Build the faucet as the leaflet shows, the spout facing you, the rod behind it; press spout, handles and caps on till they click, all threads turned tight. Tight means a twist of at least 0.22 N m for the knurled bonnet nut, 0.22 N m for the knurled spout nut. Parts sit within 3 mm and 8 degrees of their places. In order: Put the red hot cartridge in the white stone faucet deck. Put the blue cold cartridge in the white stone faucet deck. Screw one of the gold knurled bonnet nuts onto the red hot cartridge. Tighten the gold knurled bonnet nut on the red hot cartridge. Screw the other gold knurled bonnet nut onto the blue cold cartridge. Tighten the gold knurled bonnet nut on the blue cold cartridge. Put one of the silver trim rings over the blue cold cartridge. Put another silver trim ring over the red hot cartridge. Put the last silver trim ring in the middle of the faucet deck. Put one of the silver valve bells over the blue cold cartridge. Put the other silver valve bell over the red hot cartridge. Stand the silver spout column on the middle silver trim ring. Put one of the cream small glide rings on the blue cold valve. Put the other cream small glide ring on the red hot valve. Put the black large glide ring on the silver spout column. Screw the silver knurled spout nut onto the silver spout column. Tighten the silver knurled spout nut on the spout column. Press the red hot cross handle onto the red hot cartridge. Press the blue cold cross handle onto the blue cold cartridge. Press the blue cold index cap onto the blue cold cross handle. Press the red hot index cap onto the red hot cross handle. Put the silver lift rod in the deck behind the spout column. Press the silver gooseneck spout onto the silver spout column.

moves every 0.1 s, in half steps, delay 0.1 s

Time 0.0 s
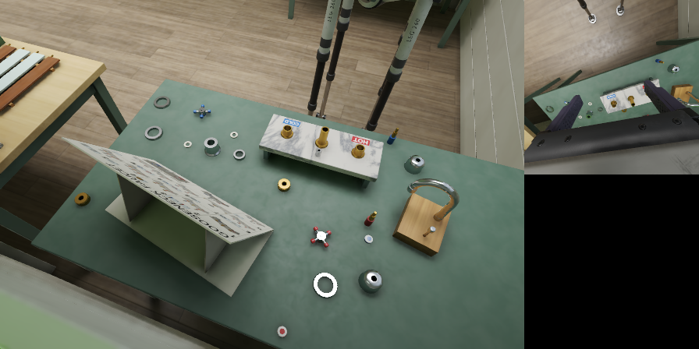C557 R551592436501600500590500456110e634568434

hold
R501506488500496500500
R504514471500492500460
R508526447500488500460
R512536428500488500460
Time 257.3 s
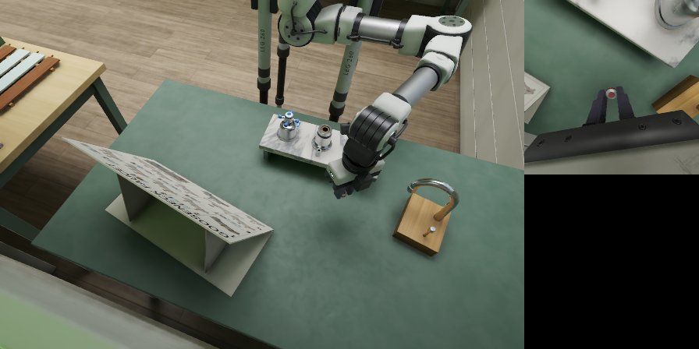C557 R550660341500600500593500536019e607603412

B475500501
hold
hold
hold
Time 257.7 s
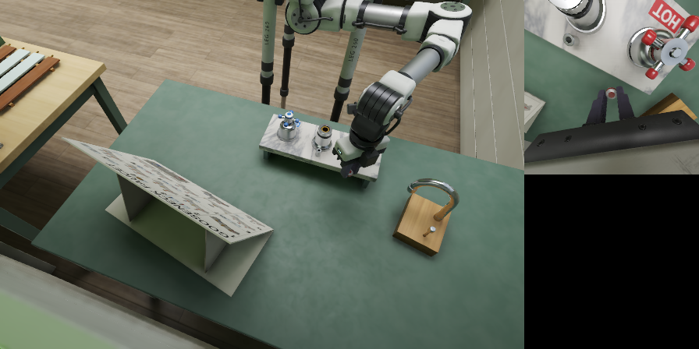C557 R555660353500600500593500537019e611603424

hold
hold
hold
hold
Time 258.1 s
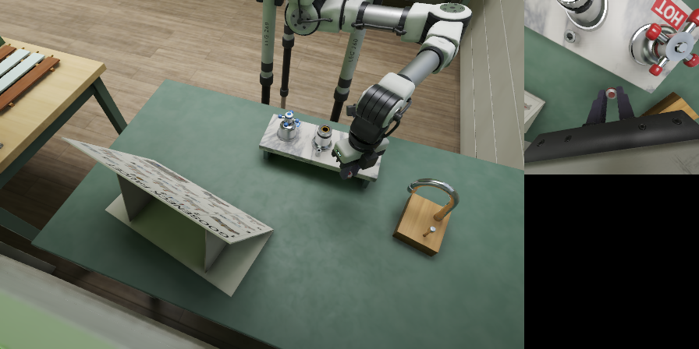C557 R554660352500600500593500537019e611603423

R500480500
R502456504
R510436520500496500500
R521424537500494500500
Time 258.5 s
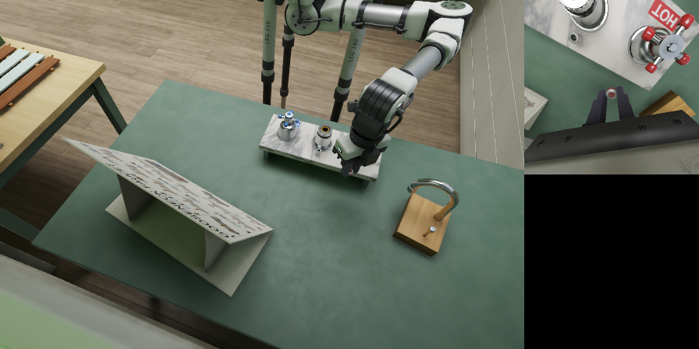C557 R555655353500600500593500537019e611601423

R531430556500492500500
R539444569500490500500
R539466569502492501500
R534484559502492501500
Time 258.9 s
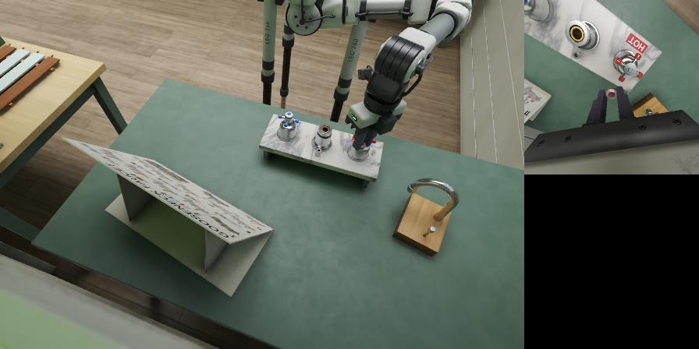C557 R561641364500600499591500542019e615594436

R521506537
R508518516501496498500
R502516504
hold
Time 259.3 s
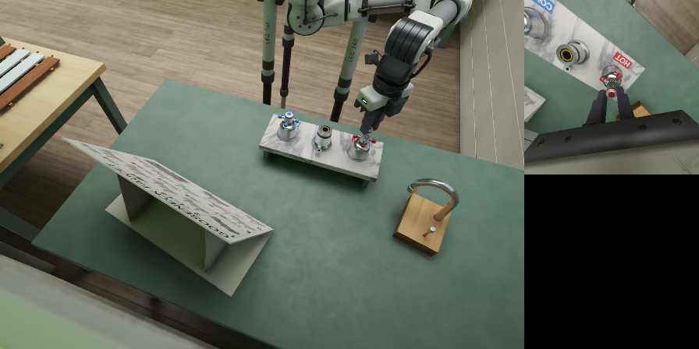C557 R565641372500600500589500546019e618595445

hold
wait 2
R500502500
R503508500
R503512500
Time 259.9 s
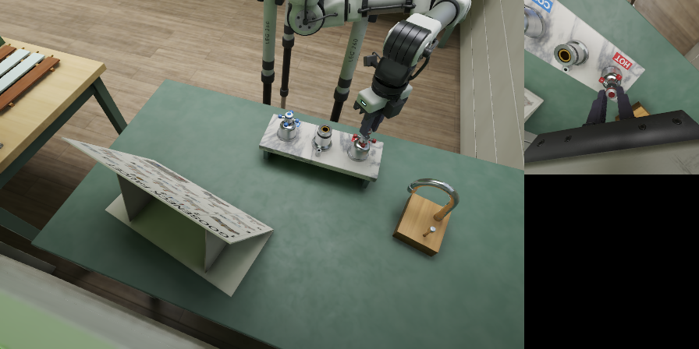C557 R565642372500600500589500547019e618595445

R500512500
R498510499
R498510499
R500512500
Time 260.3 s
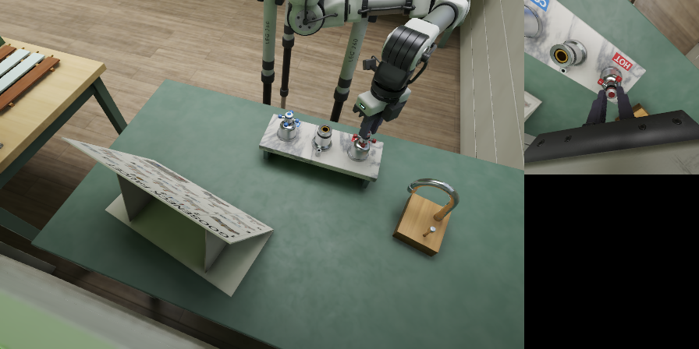C557 R566644372500600500589500546019e618597445

R500512500
R500512500
R500516500
R502516501
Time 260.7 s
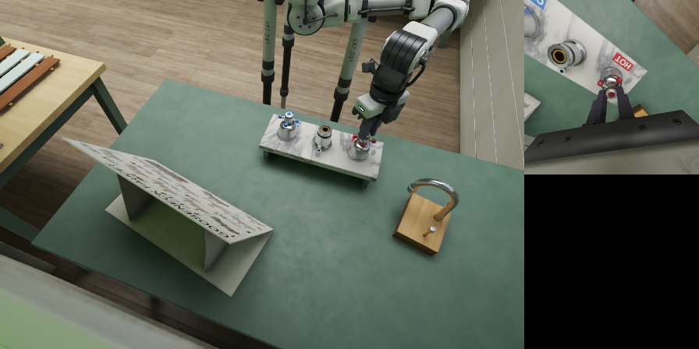C557 R565646372500600499589500546019e618598445

R501502498
hold
hold
hold
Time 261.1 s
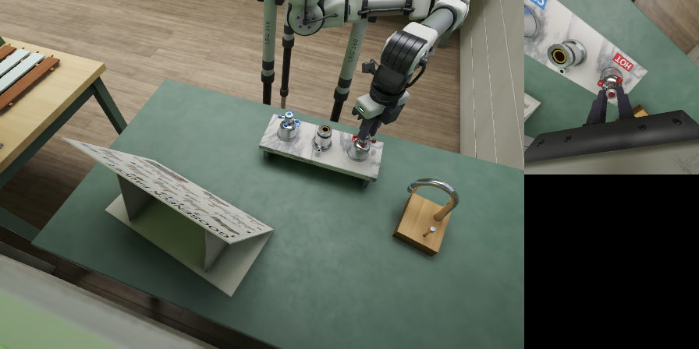C557 R565646372500600500589500546019e618598445

hold
hold
R501498498
R501496498
hold
hold
R500500500500500500500
hold
hold
hold
R500500500500500500513
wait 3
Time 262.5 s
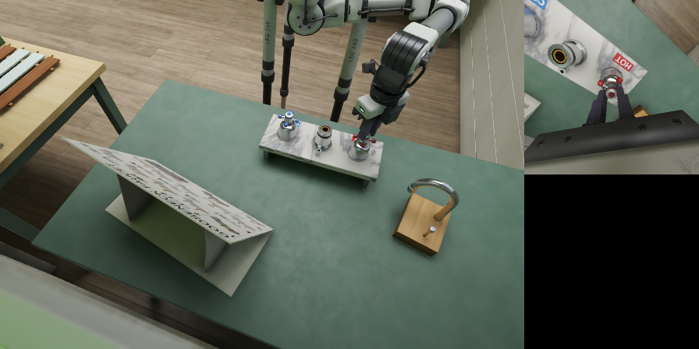C557 R565646372500600501589500546019e618598445

hold
hold
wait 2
R502480497498500499500
R507458490
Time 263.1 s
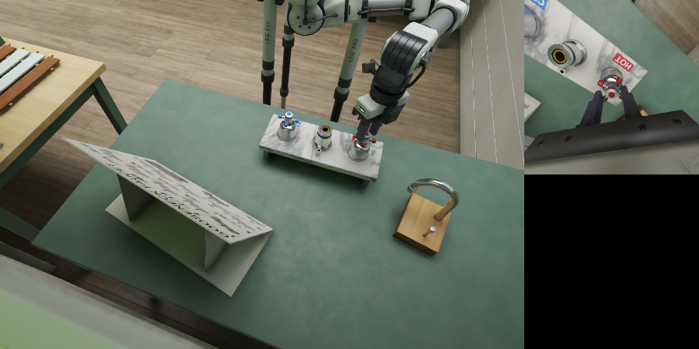C557 R565645372500600500589500546032e618598445

R519452470
R534456446
R542464427
R549472417
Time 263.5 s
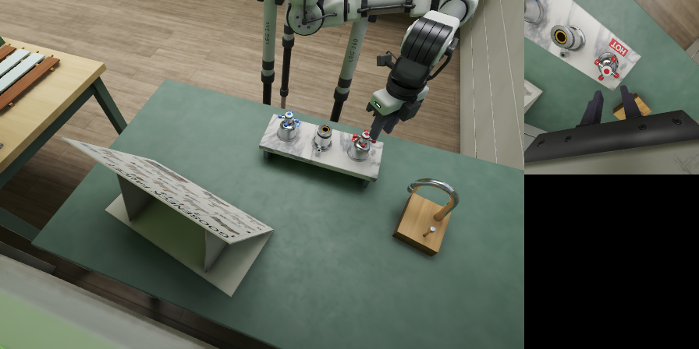C557 R571635364500600500589500546032e617594441

R553482412
R554492411500502500500
R554502411
R554510411
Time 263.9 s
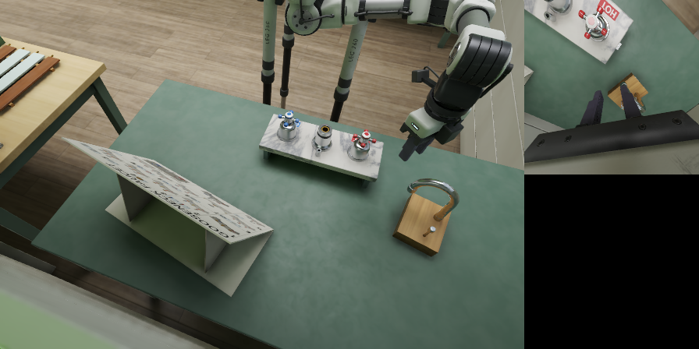C557 R583632345500600500589500546032e612593430

R553522412
R550536416
R545556424
R539570432
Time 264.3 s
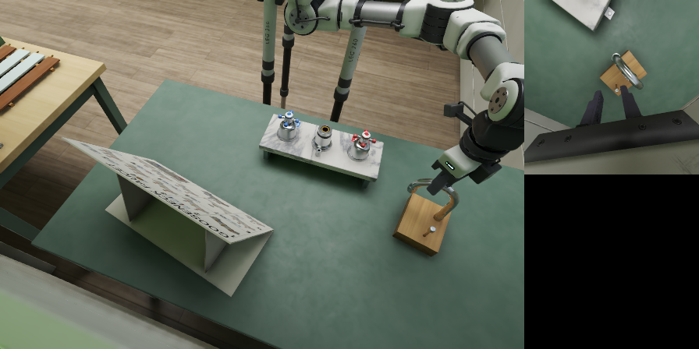C557 R594637327500600500589500546032e605595416

R530582450
R519586470
R509572484
R502550494
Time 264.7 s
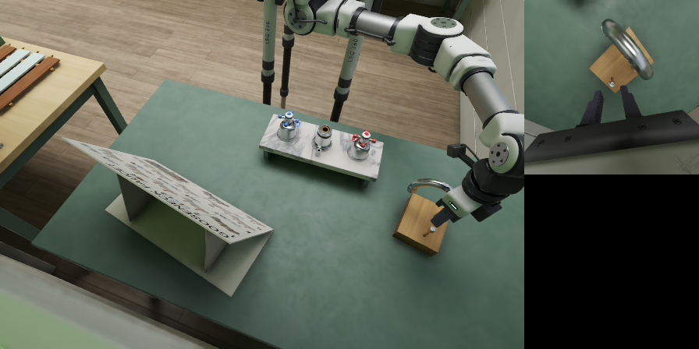C557 R600654317500600500589500546032e601603408

R500528500
hold
hold
hold
hold
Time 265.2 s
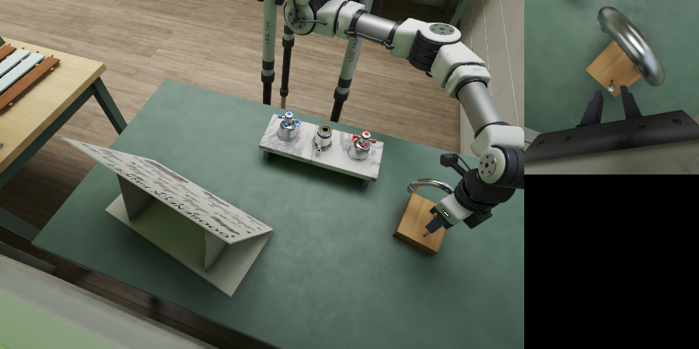C557 R600659317501600500589500545032e601607408

R501516498
R501532498
R501538498502498501500
R500530500500498503468
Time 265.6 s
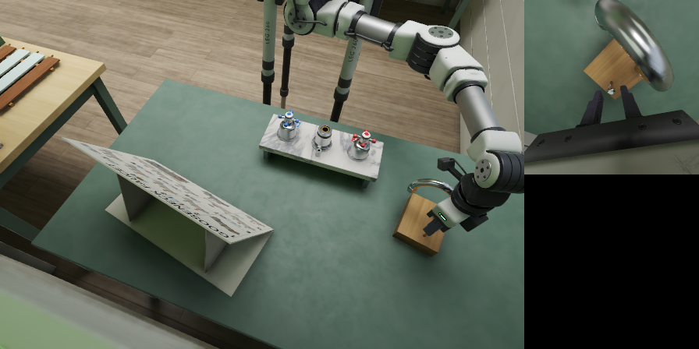C557 R600663317500600500589500546032e601609407

R500518500
R500506500500502500500
hold
hold
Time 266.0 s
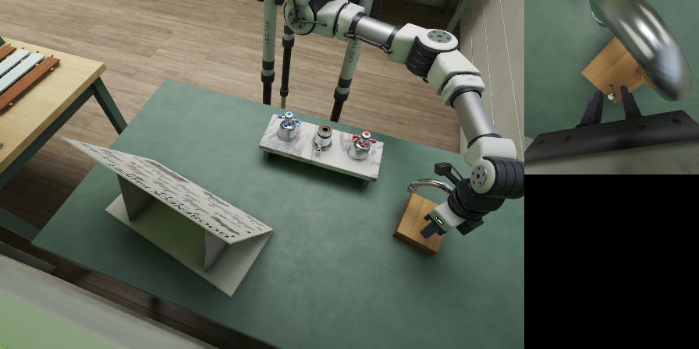C557 R600667317499600500589500546027e601611407

hold
hold
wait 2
R500478500
R499454502
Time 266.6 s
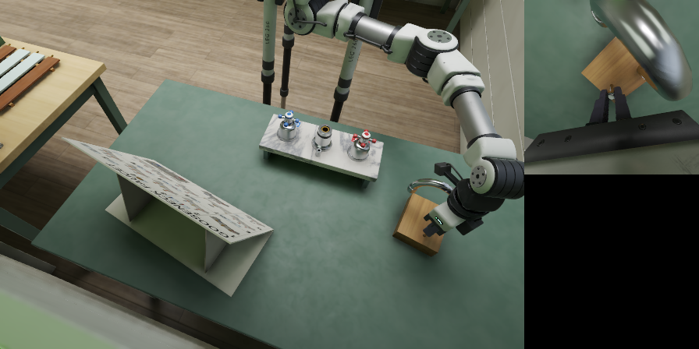C557 R600667317500600500589500545012e601611407

R491438509500504500500
R480436518500508500500
R459438537500512500500
R441444556500514500500
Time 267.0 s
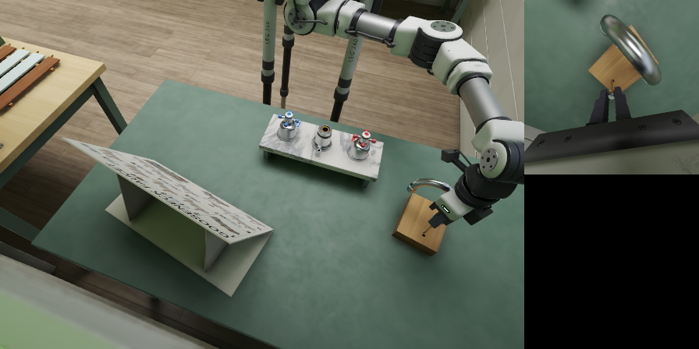C557 R598655319500600500590500543012e602605409

R429450565500514500500
R424458569502514501500
R423464570502512501500
R422468572502512501500
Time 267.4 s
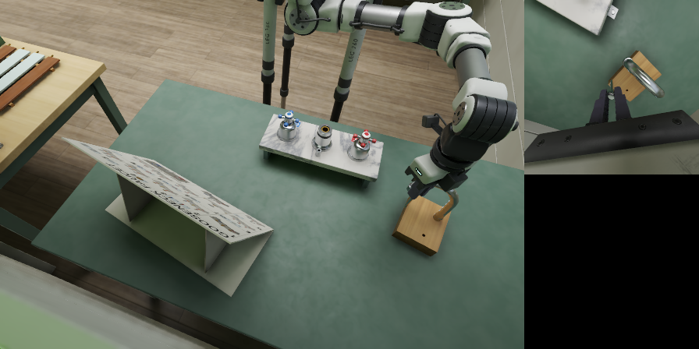C557 R583644332500600499594500533012e607599418

R419470572502512501500
R419474572500514500500
R419478572500514500500
R418482574502512501500
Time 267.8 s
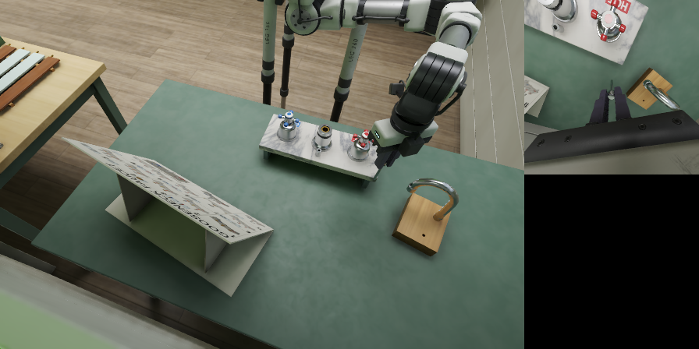C557 R566638347500600499597500524012e610595424

R418486574502514501500
R419492572502514501500
R424504569502514501500
R434516558502514501500
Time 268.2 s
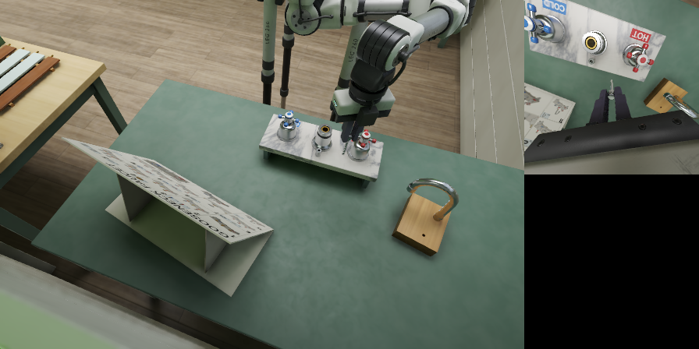C557 R548635363500600499599500515012e610592426

R457528536502512501500
R480532515
R492524504
R497508500500502500500
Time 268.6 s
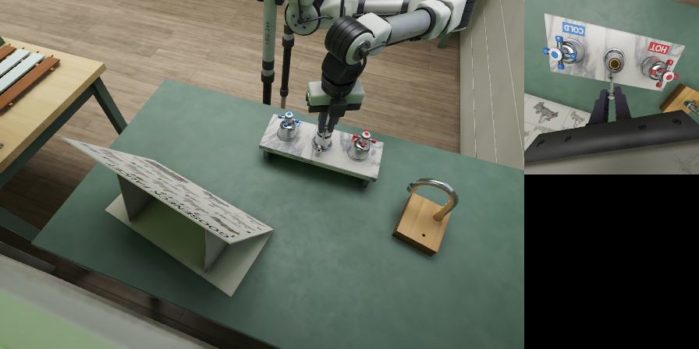C557 R538640371500600500600500507012e610594425

hold
hold
hold
R500502500
R500508500
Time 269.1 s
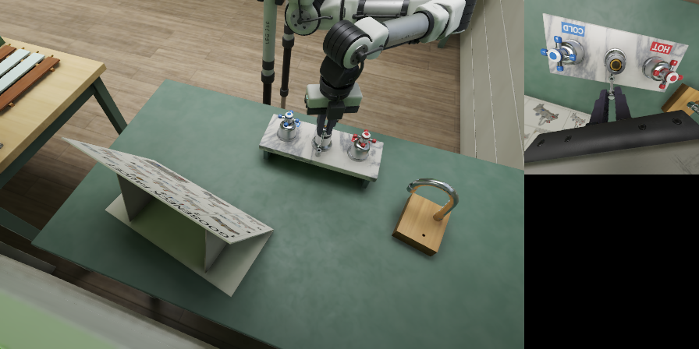C557 R538641371500600500600500506012e610594424

R500512500
R500512500
R500512500
R500512500
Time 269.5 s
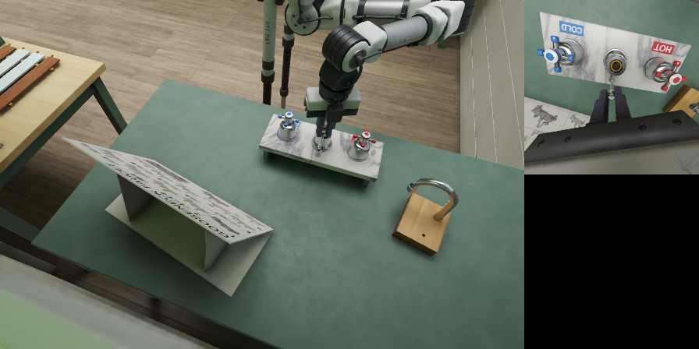C557 R538643371500600500600500506012e610595424

R500510500
R500510500
R500512500
R500512500
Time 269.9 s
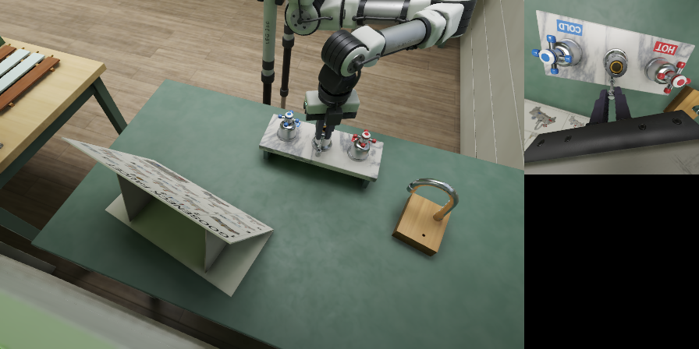C557 R538646371500600500600500506012e610597424

R500510500
R500510500
R500512500
R500510500
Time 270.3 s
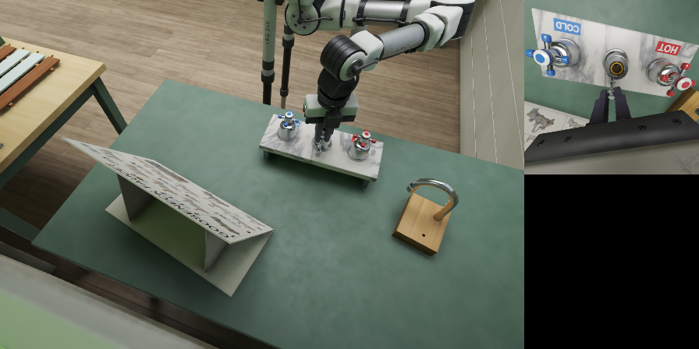C557 R538648371500600500600500506012e611598424

hold
R500502500500500500513
hold
hold
